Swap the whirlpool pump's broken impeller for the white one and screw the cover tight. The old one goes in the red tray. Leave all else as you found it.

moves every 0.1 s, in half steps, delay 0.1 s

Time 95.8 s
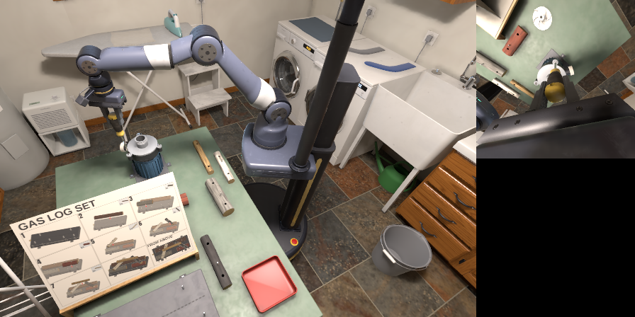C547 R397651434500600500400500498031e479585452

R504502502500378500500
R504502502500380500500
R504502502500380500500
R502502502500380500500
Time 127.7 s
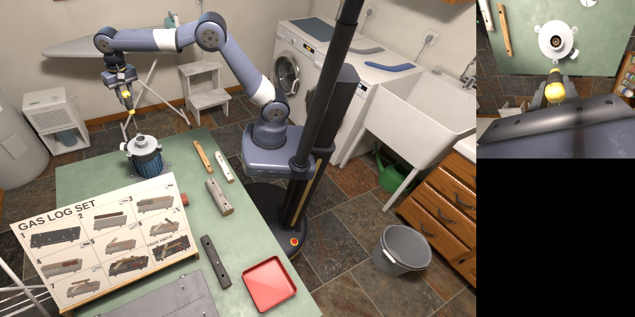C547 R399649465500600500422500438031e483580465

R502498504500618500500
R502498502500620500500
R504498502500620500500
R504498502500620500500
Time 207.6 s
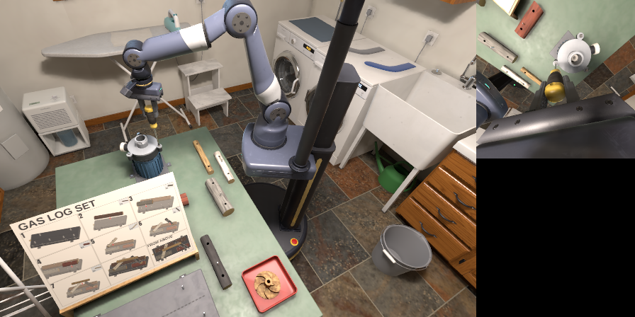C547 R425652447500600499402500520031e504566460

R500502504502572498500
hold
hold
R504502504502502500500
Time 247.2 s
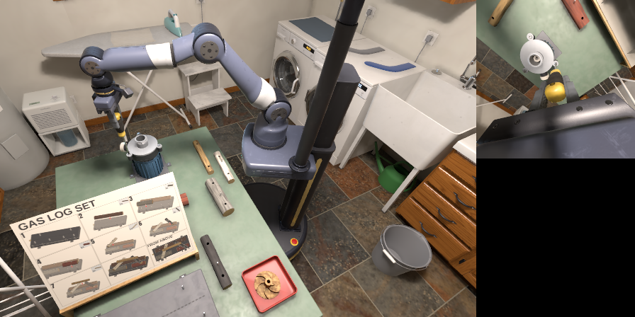C547 R398652434500600500500500400031e480584452

R500502502500550500500
R500502500500598500500
R500502498502616500500
R498502498502620500500
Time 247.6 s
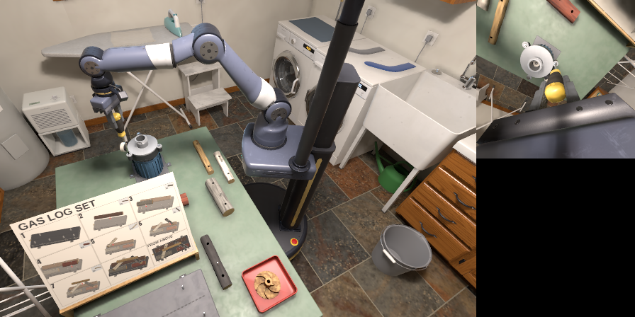C547 R398652434500600499466499406031e480584452

R498502500500620500500
R502498502500486500500
hold
hold
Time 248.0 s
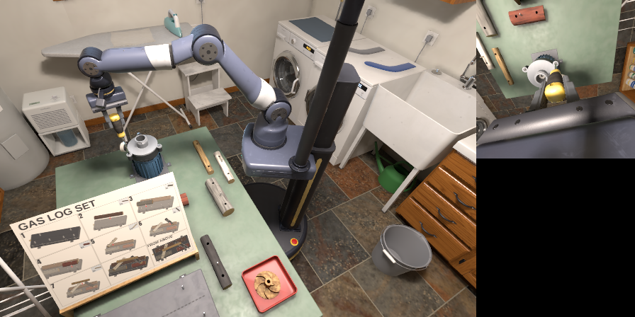C547 R398652433500600500424500436031e480585451

hold
hold
R502500502500526500500
R500502502500556500500
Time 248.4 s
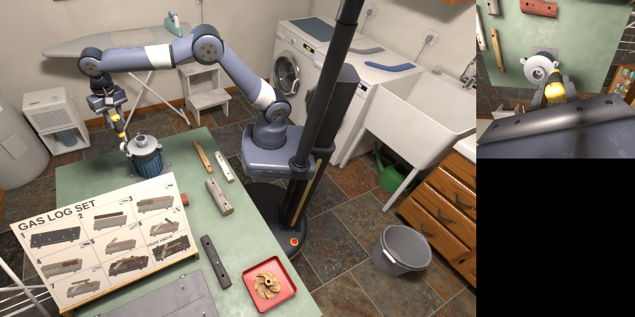C547 R398652433500600500433500425031e480585451

R500502502500570500500
R500502502500570500500
R500502502500572500500
R500502502500572500500
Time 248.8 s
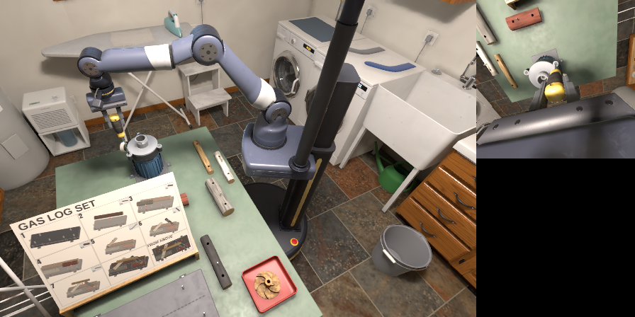C547 R397652433500600500408500461031e479585451

R500502502500554500500
R500502502500538500500
R500502502500532500500
R500502502500530500500
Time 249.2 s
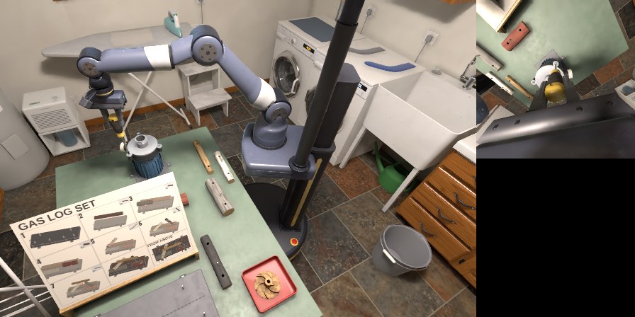C547 R397652433500600500400500497031e479585451

R502502502500530500500
R502502502500528500500
R502502504500522500500
hold
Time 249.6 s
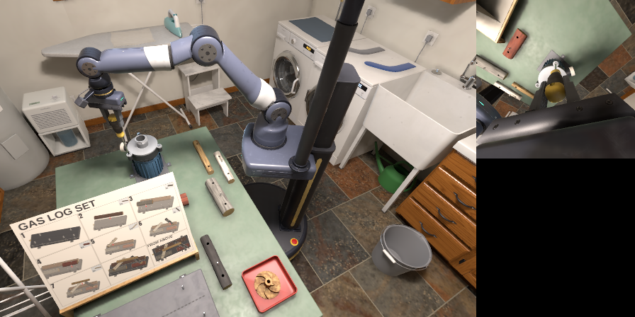C547 R397652433500600500401500514032e479586451

hold
R502502502
R502502502500504500500
R502502502500494500500
R502502502500482500500
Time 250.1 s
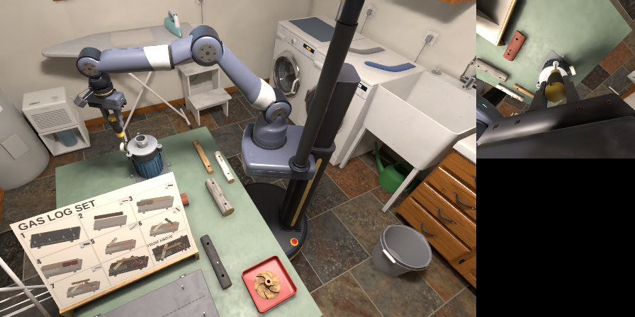C547 R397652433500600500401500516032e479586451

R502500502500480500500
R502496502500486500500
R502488504500490500500
R503480506500490502500
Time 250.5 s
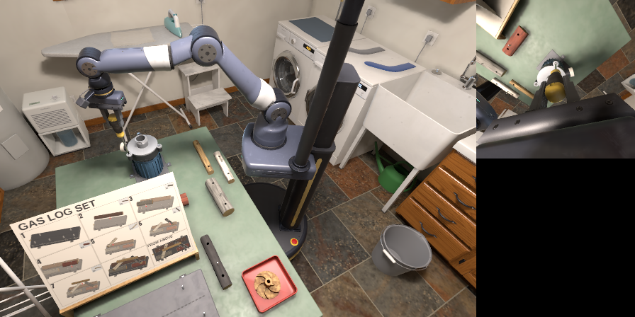C547 R397652433500600500400500505032e479586451

R503476510500476502500
R502476516500458500500
R501476524500436500500
R501480530500416500500
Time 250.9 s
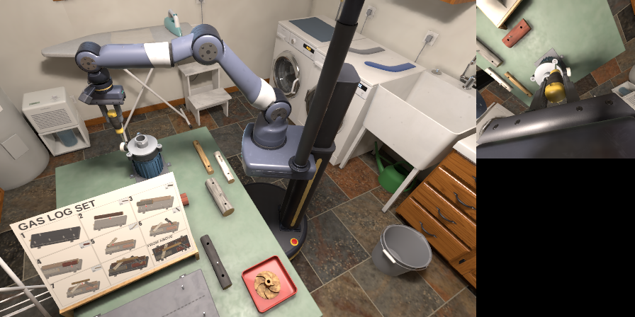C547 R397648435500600500401500486032e479585452

R502482534500402500500
R500486536500394500500
R500486538500392500500
R502488538500390500500
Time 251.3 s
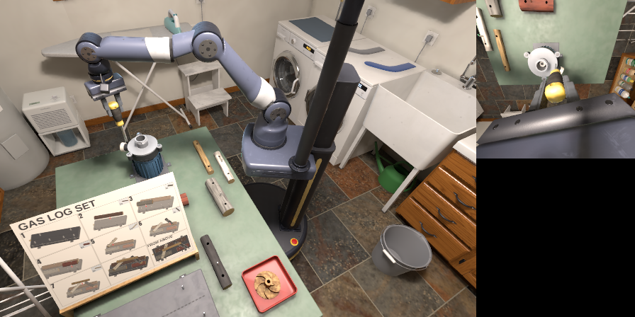C547 R396645441500600500433500425032e480584455

R504490536500390500500
R504492534500388500500
R504494532500390500500
R505496530500388500500
